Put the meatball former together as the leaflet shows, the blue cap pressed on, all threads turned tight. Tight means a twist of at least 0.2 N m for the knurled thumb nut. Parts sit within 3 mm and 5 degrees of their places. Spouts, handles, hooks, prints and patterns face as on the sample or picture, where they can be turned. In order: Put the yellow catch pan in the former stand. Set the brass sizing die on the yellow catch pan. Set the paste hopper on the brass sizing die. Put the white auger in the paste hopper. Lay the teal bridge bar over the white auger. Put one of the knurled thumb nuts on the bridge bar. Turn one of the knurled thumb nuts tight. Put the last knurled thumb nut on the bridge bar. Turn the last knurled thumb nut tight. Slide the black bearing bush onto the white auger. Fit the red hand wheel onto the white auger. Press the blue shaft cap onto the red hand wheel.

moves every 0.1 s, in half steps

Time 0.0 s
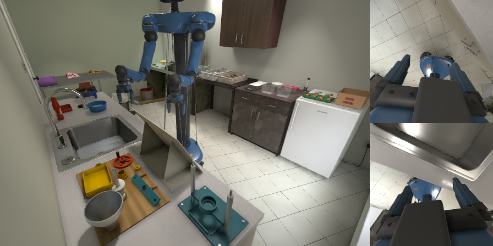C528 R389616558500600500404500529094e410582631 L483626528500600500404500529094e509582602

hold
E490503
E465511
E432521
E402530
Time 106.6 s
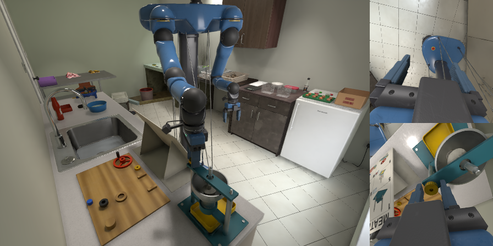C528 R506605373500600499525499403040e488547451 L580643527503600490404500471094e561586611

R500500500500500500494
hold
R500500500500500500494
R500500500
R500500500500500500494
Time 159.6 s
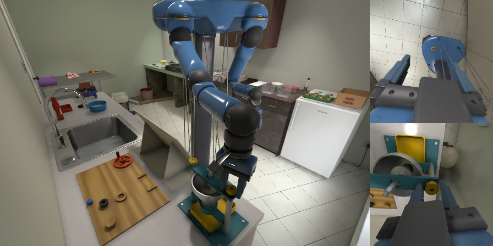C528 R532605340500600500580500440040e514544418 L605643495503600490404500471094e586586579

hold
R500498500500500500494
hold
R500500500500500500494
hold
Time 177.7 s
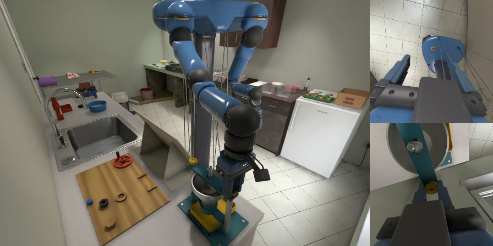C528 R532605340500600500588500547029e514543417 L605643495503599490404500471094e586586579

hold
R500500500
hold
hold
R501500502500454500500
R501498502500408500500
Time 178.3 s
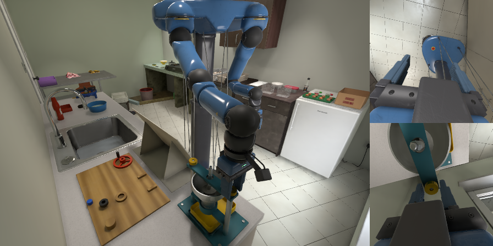C528 R533605340500600500577500564038e514543418 L605643495503600490404500471094e586586579

R500498500500392500500
R500498500500390500500
R498500501500390500500
R498500501500392500500
R500500500500392500500
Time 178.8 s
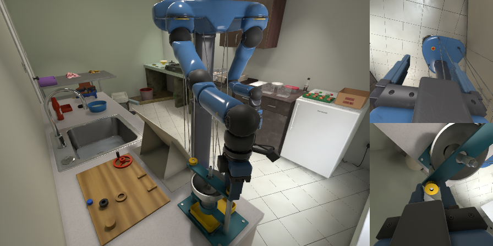C528 R532605340500600500483500599038e514544418 L605643495503600490404500471094e586586579

R500500500500390500500
R500498500500390500500
R500498500500392500500
R500500500500392500500
R500500500500390500500
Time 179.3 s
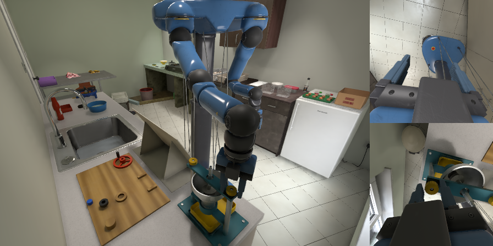C528 R532605340500600500406500535038e514544418 L605643495503599490404500471094e586586579

R501500502502390499500
R499500503502390499500
R498498501500392500500
R500500500500392500500
R500500500500390500500
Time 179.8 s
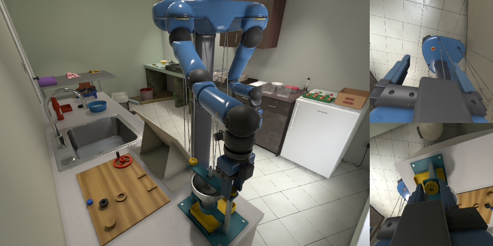C528 R532605340500600500422500437038e514543417 L605643495503599490404500471094e586586579

R500498500500390500500
R500500500500390500500
R500500500500390500500
R501500502500392500500
R501498502499392498500
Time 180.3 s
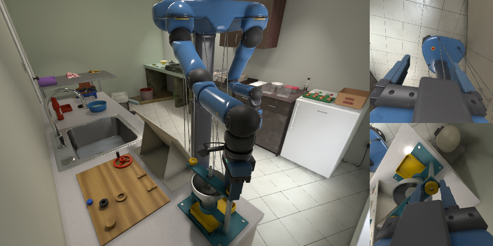C528 R532605340500600500516500401038e514543417 L605643495503600490404500471094e586586579

R500498500499390498500
R500500500500390500500
R500500500498390501500
R500498500500392500500
R500500500500392500500
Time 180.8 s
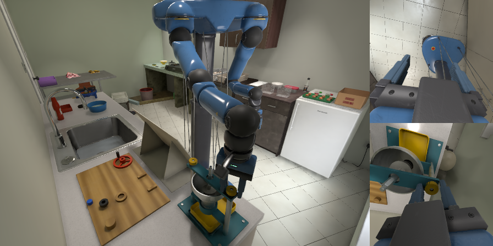C528 R532605340500600500593500464038e514543418 L605643495503600490404500471094e586586579

R500498500500398500500
R498500501500436500500
hold
hold
R500500500500500500494
hold
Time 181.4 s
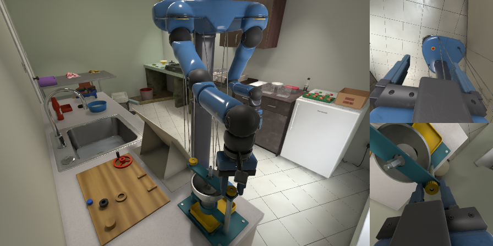C528 R532605340500600500600500502038e514543418 L605643495503599490404500471094e586586579

R500498500500500500494
hold
R501500502500500500494
R501500502
hold
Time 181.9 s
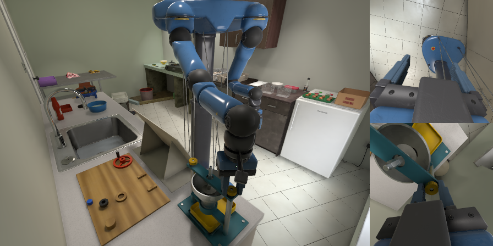C528 R532605340500600500600500502032e514543418 L605643495503599490404500471094e586586579

hold
hold
R500498500500500500494
hold
R500498500500500500494
R500498500500508500500
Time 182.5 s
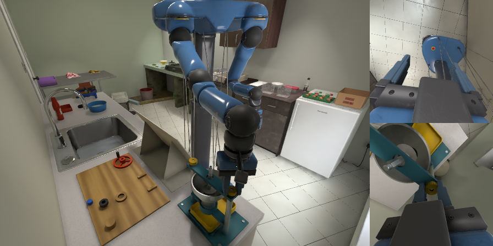C528 R532605340500600500600500502027e514543418 L605643495503600490404500471094e586586579

R500498500500546500500
R500500500500588500500
R500500500500606500500
R500500500500608500500
R500500500500608500500
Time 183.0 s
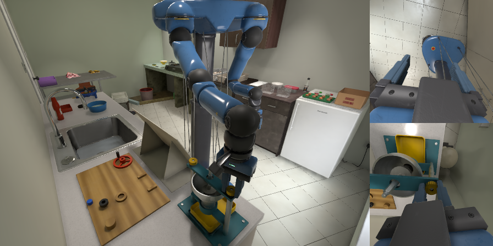C528 R532605340500600500574500433027e514543418 L605643495503599490404500471094e586586579

R500500500500610500500
R500500500500610500500
R500500500500608500500
R500500500500608500500
R500500500500606500500
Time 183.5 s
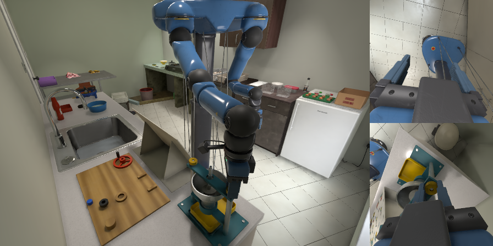C528 R532605340500600500479500402027e514543418 L605643495503599490404500471094e586586579

R498500501500586500500
R498500501500564500500
R500500500500554500500
R500500500500554500500
R500500500500556500500
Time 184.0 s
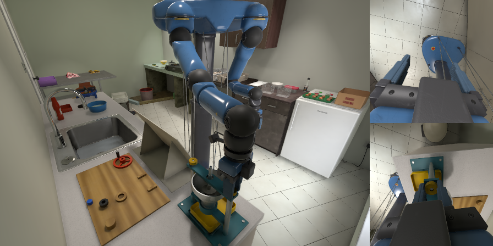C528 R532605340500600500425500434027e514544418 L605643495503599490404500471094e586586579

R500500500500552500500
R500498500500534500500
hold
hold
hold
hold
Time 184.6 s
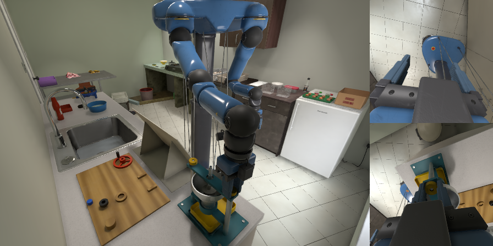C528 R532605340500600500413500451027e514544418 L605643495503600490404500471094e586586579

R499498503
hold
hold
hold
R499498503500506500515
hold
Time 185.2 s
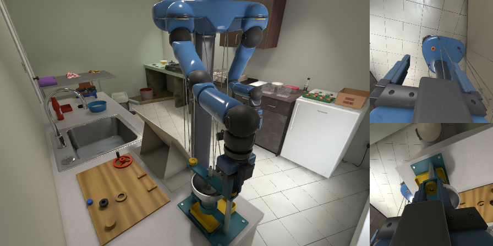C528 R532605340500600500412500452027e514544418 L605643495503600490404500471094e586586579

hold
hold
hold
hold
hold
hold
